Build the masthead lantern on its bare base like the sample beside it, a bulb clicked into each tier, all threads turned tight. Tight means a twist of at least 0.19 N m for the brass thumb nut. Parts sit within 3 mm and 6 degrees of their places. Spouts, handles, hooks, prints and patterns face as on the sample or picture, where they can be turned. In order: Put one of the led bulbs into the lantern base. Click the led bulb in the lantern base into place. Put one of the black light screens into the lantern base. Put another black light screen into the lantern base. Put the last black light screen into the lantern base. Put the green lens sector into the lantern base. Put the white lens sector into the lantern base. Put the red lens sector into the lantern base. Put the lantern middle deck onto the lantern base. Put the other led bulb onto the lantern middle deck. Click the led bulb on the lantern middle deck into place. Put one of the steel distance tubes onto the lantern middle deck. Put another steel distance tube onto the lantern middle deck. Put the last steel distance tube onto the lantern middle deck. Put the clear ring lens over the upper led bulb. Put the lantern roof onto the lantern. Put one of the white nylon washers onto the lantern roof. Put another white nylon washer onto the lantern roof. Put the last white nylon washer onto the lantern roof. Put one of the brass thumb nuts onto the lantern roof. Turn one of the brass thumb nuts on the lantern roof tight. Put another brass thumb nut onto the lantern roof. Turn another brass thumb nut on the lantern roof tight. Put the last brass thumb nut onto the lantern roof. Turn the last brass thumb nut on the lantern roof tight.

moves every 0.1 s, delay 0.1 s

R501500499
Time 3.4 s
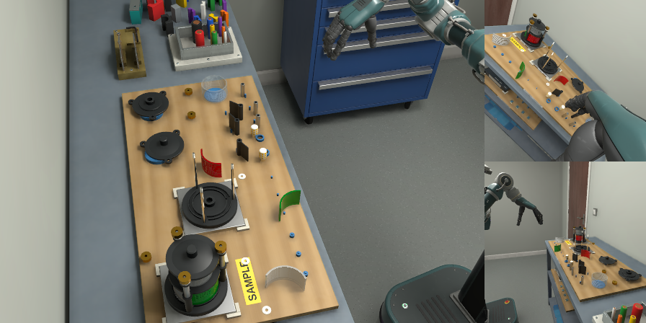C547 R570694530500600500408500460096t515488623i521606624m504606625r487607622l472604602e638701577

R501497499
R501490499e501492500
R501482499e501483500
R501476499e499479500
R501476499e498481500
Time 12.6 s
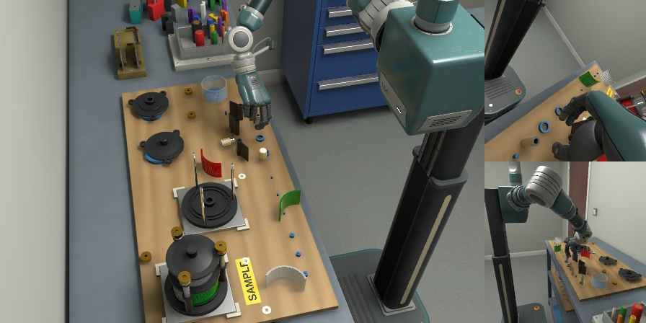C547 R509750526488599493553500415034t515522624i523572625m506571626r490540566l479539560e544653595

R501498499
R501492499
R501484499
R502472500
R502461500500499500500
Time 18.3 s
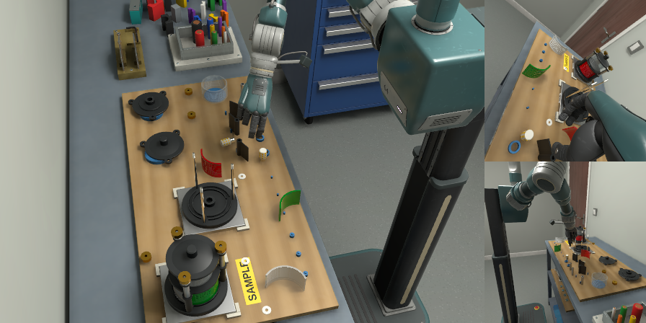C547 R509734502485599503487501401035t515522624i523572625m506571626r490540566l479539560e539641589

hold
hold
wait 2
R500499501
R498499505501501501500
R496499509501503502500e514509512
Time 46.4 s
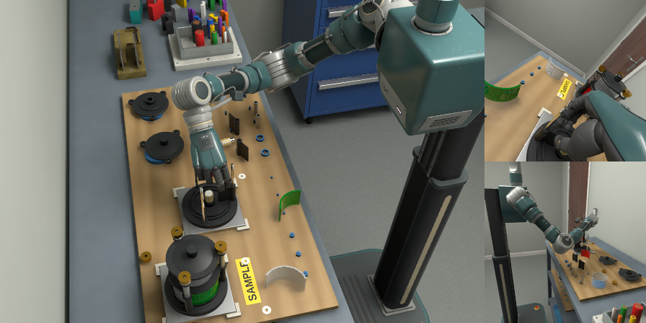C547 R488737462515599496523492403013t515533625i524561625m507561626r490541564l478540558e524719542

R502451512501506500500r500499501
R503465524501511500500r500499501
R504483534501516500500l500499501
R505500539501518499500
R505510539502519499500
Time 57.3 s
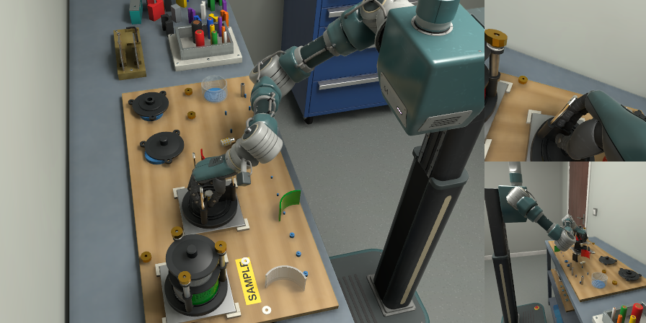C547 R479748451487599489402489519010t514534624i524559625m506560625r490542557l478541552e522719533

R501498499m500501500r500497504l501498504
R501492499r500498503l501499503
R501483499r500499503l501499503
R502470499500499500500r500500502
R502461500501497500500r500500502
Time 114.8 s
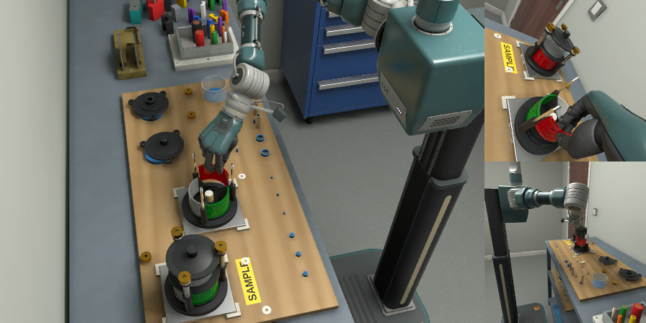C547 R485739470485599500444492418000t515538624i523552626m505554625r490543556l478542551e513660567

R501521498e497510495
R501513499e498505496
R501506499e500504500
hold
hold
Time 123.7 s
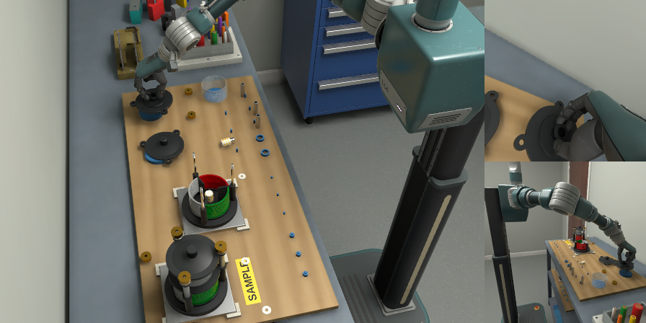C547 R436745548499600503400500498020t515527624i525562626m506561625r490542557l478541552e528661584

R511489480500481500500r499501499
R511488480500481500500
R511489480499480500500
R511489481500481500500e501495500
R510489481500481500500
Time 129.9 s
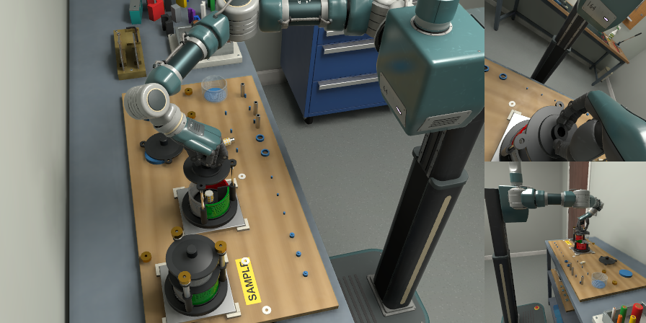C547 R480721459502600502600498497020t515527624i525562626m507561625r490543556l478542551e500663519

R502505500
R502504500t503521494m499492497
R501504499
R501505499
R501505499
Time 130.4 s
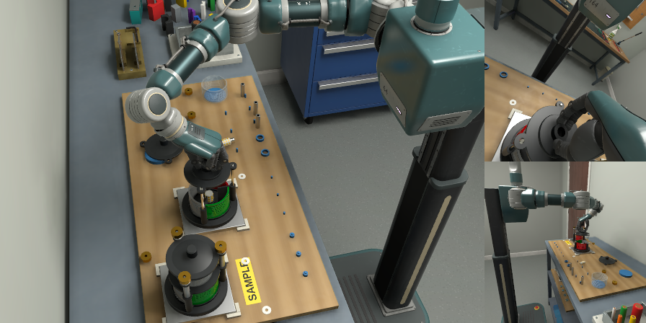C547 R480724459502600502600498497020t515527624i525562626m506561625r490543556l478542551e500664519

R502504500e499500496
R502503500
hold
hold
hold
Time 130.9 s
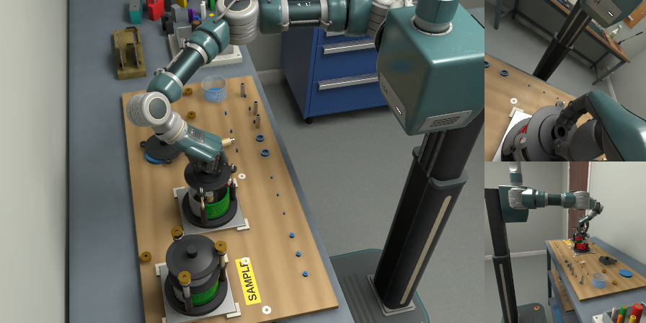C547 R480726459502600502600498497020t515527624i525562626m506561625r490543556l478542551e500665519

R502504499
R502511499
R501518499
R501522499
R501522500500499500500
R502520500
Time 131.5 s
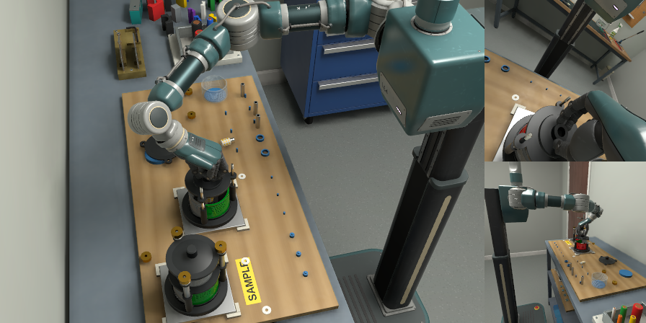C547 R479735459502600502600498497020t515527624i525562626m506561625r490543556l478542551e500670518

R502514499
R502509499e500503494
hold
Ri497486495
hold
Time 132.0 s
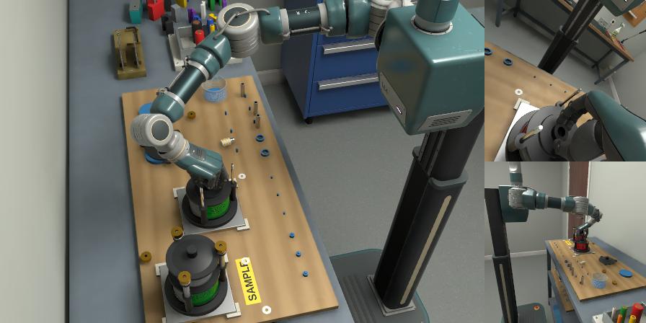C547 R480740459502600502600498498020t515527624i525562626m506561625r490543556l478542551e500672517

hold
Rt502511498i498493498m500496499
Rt500501500i501500500m500499500
Rt500499500i500501500m500501500
Rt500499500i500502500m500502500
Rt500498500i500502500m500502500
Rt500498500i500503500m500503500
Rt500492500i500510500m500509500r500498503l500499501
Rt500491500i499509500m500509500r500497504l501497503
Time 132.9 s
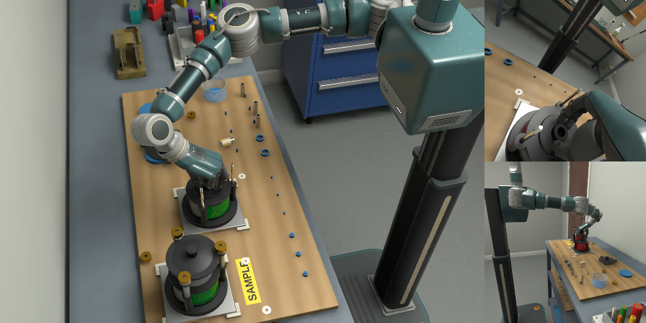C547 R480740459502600502600498498026t515524624i525566626m506565625r490543556l478542551e500672517

Rt500491500i499506499r500498507l501498505
Rt500493500l500499503
Rr500499503l500500502
Rr500500502l500500502
R501497499t500502500r500500502
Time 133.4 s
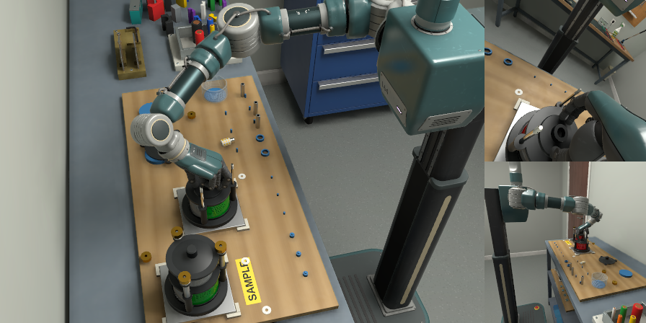C547 R480740459502600502600498498044t515514624i524573625m506573626r490540563l478539556e500672517

R502492499t500504500r500500503l501500503
R502483499t500506500i500498500m500498500r500500502
R502473500t501512498i499494499m500495498r500500499l501500500
R501467500t500501500i500499500m500500499r500500501l500500501
R501466499t500501500i500502500m500502500r500500501e499483501
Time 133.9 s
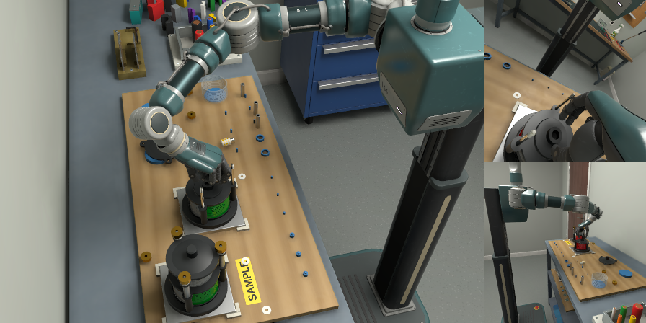C547 R480732459502600502600498498033t515522624i523570625m506570625r490540565l479539558e500667519

R501471499t499497501r500500501e499484499
R502479499e500490500
R502488499e500496499
Re501498499
R501499499
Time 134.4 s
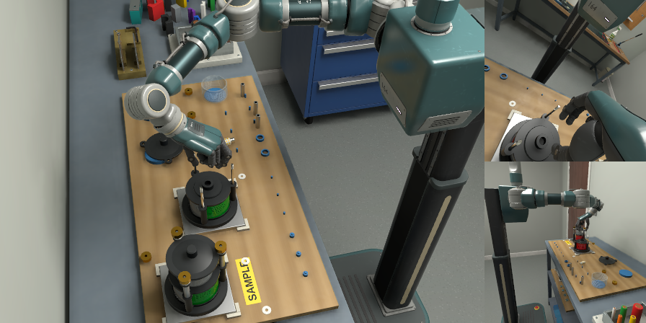C547 R480720459502600502600498498038t515520624i524573625m506573625r490540566l478539560e500662519

hold
hold
Rt500499500i500502501
Rt500493501i499510502m499492496
Rt500483501i496521501m499479480
Rt500473500i495526499m499472461
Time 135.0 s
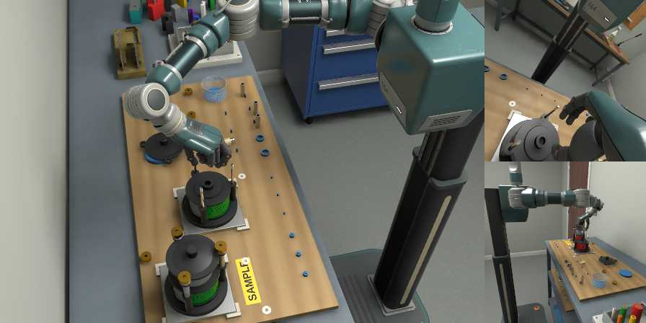C547 R480720459502600502600498498043t515517625i523580627m506569623r490540566l478539560e500662519

Rt501478499i493522497m500480456
Rt501483497
Rm501499488
Rt500496499m501500496
hold
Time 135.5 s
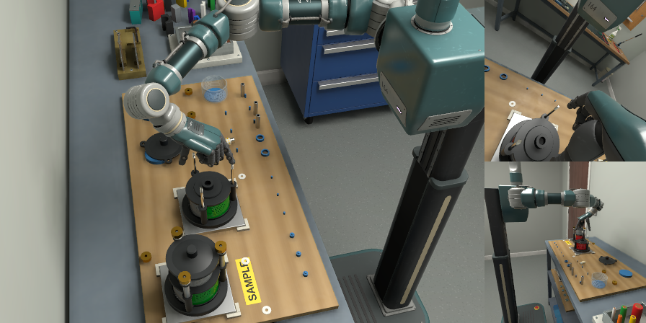C547 R479720459502600502600498498071t516488623i516605624m506544576r490540566l478539560e500662519

hold
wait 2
R502495503501502500500t499507501i499489501
R503492507503505500500t499512501i499484501
R503492514505508499500t500514501i500484501
R504495519507511499500i500487500
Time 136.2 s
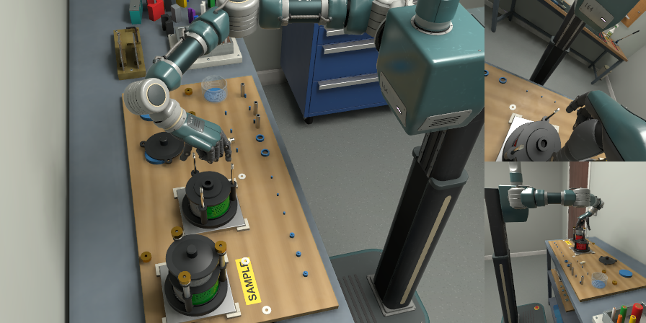C547 R480718462503600506600498491054t515498625i515590625m506544574r490540566l478539560e500660523

R504500524509514498500i500486500
R504505526509516498500t500503498i500487500
R504511527509516497500t500508499i500489500e503503522
R505515528509516495500t500511500i500495500e503504520
R504518528509516495500t500512500i500497500
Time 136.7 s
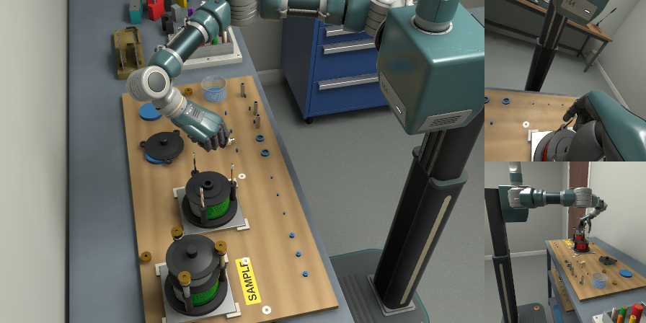C547 R482722477512597520593496463034t515510624i515573625m506544574r490540566l478539560e501661535

R504520527508516495500t500511500
R504522527508516495500t500501500i500497500
R504523528508516494500t500505499i501490498m500500498r500500498l501500499
R504524528508516494500t500502500i500499500m499500500r500500499l501500500
R503525528508516494500t500505500i500497500e505511514
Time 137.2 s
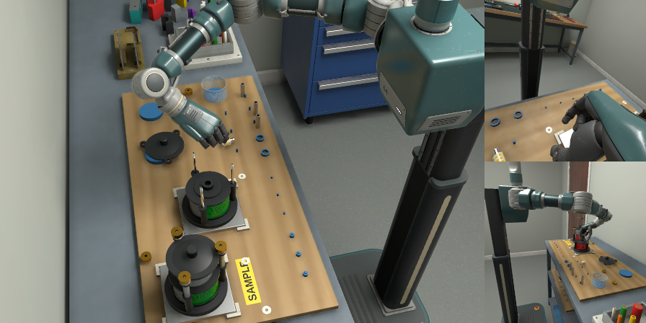C547 R484734493529591528577495436021t515520624i516567624m506544573r490540565l479539559e504668546

R503525528508516494500t501512499i501493499m500500498r500500498l500500498
R503526528508515494500t500501500i500502500m500500501r500500501l500500501
R504527528508516494500i499505500r500500501l500500501
R504527528507516494500i499508501m500500502
R503525527507514495500
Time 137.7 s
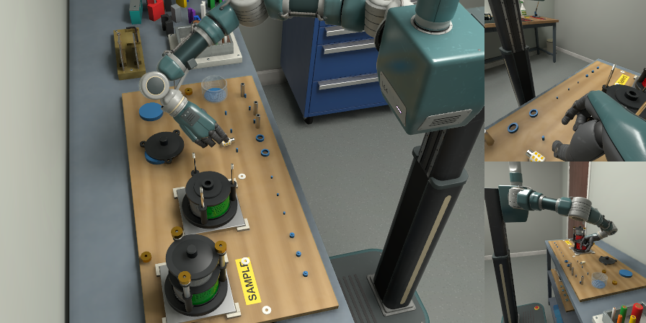C547 R486748509548583529554497416020t515522624i515571625m506544574r490540566l479539560e507675554

R503522524507513495500
R503517517505510496500
R502511511503506498500
R502504505
R502500501501501500500
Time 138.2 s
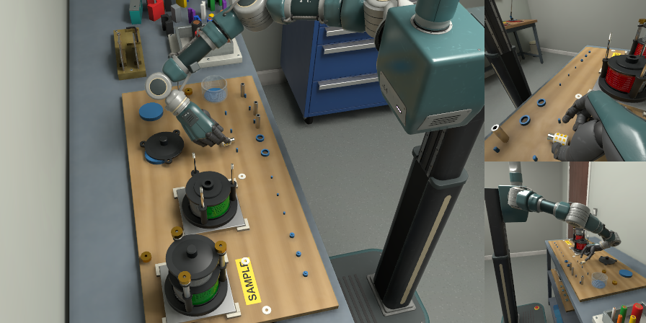C547 R487756518557577527541501409021t515522624i515572625m506544574r490540566l479539560e510680556

hold
hold
R501504499e497501494
R500509499499499501500
R500512499
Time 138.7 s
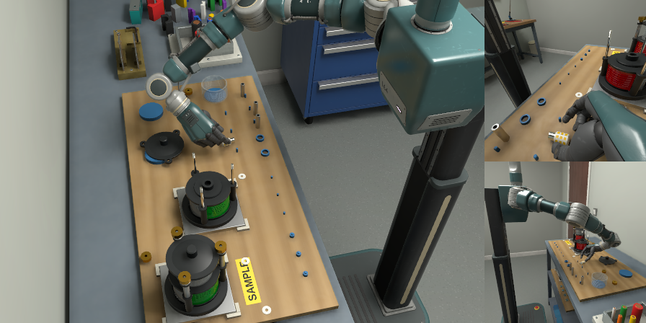C547 R487758518557578527541501409021t515522624i515572625m506544574r490540566l479539560e509680555

R501513499
R502512499
R502510499
hold
hold
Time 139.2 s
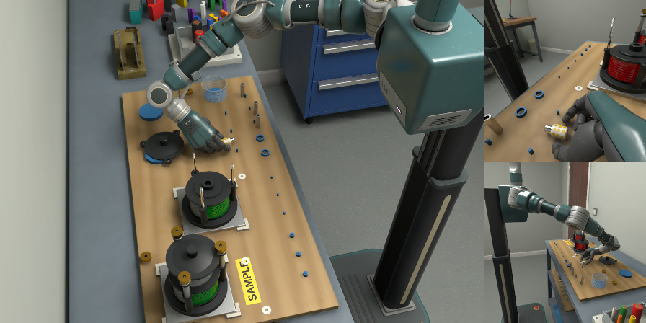C547 R487763518557578527541501409021t516522624i515572625m506544574r490540566l479539560e509684553

hold
R501500500t499505500i499496500
hold
Ri500496500
Rt499504500i500495500
Ri500495500
R502500499t499504500i500495500
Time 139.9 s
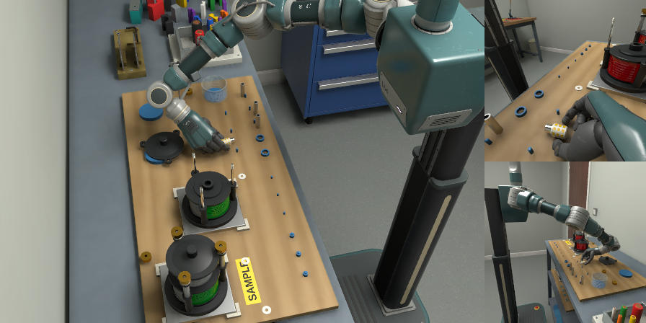C547 R487763518557578527541501409014t516526624i515568626m506543574r490540566l479539560e509684553

Rt499504500i500494500
Rt499504500i500494500
Rt499504500i500494500
Rt499504500i500493500
Rt500503499i501494498
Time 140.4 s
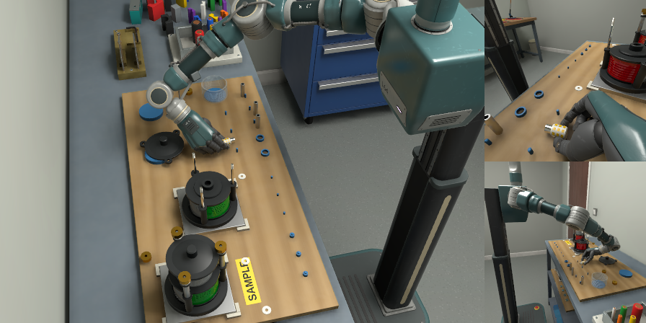C547 R487763517557578527541501409008t516530625i515562626m506543574r490540566l479539560e509684553

Rt501509497i502489496m500500497r500500498l500500498
Rt501514495i503485494r500500497l501500497
Rm500500497
R502496499t500515496m500500497r500500497l501501497
R502489499t500514496m500500497r500500497
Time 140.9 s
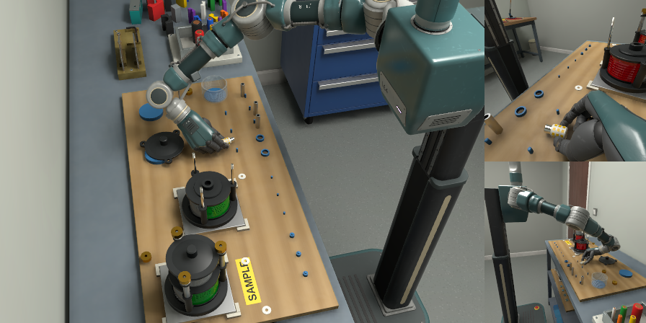C547 R487763518557578527541501409006t516531624i516560626m506544571r490540563l479539557e509684553

R501481495499500503500t501510498i501490497m500500497l500500498
R501474489497501508500t501507498i500494498m500500497r500500497l500500498e503479518
R501471483495502513500m500500497l500500498e507474524
R502472480494502515500t501508498i501493498m500500497r500501498l500501498e508477523
R501473478493502516500i501492498
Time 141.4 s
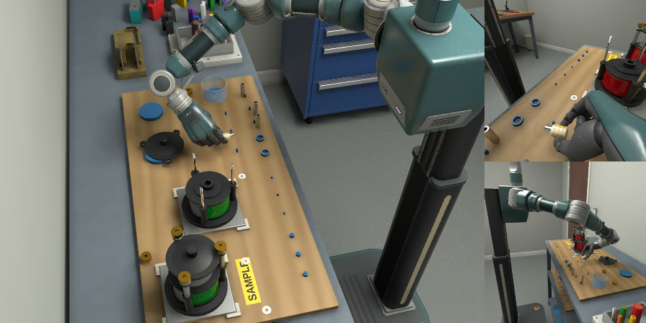C547 R486752512546586522540502408007t515531624i515561626m506544567r490540559l479540554e512673563

R501475477493503516500t501507499i501493498r500501499l500501499
R501476478493503516500r500501499
R501478478493503517500
R501480478494502517500
R501481478494502516500e508489511
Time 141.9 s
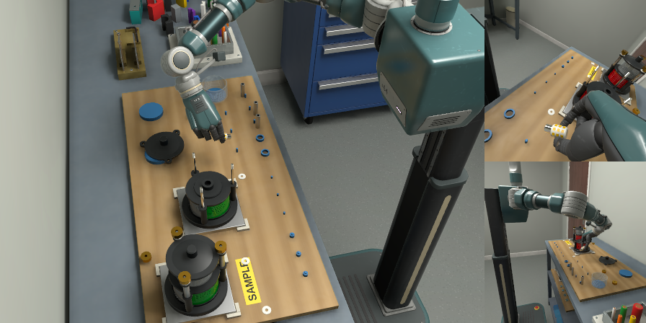C547 R485740500518598509535502406007t516530625i515561626m506544565r490541558l478541552e518666573

R501483477494502516500e508490510
R502485478494503517500e508493509
R502487478494503517500e507494508
R501489478494502517500e505496506
R501491477494502517500e503496503
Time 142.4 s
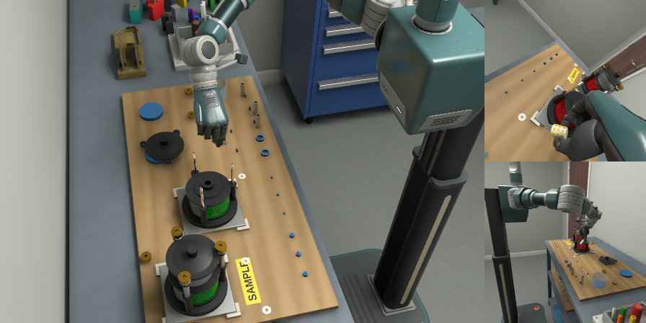C547 R483733489490600499531502405007t516531625i515561626m506544565r490541558l478541552e521662576

R501493477494502517500e501495501
R502495477495502517500
R502497477495502517500
R502500477495502518500
R501501477495502518500
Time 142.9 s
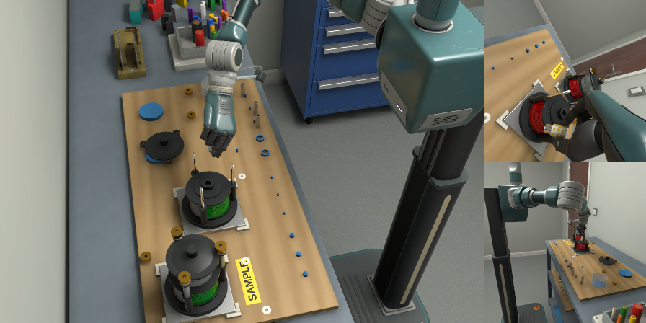C547 R482729476457590490526502404007t516531625i515561626m506544565r490541558l478541552e520659575

R502501477495502517500t501508498i501492498
R501501477495502517500t501507498i501493498
R500501478495502517500
R500501480495502517500t500508498i501492498
R500501484496502513500t500509497i501491497m500501499r499501499
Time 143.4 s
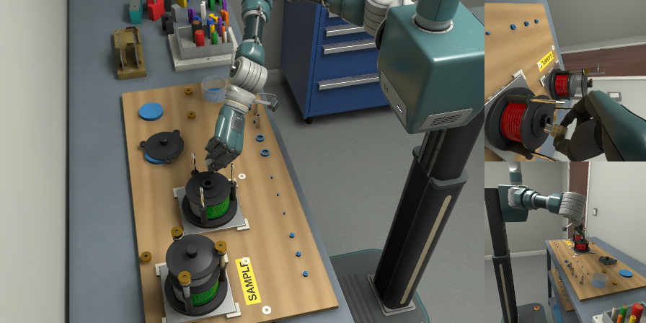C547 R481729464432572485523501403007t516531625i515561626m506544565r490541558l478541552e518674572

R500503490498502508500t501511497i502489497m500501498l500501499
R501503494499501505500t500507498i501493498
Rm500500499
Rm500500501l501499501
R501500500
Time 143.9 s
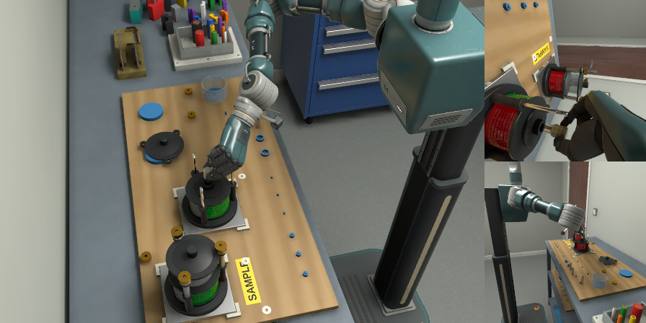C547 R481730460424563484521500402007t516531624i515561626m506545564r490542557l478542552e518680570

hold
hold
hold
R501501499
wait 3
R501501499
R501503499
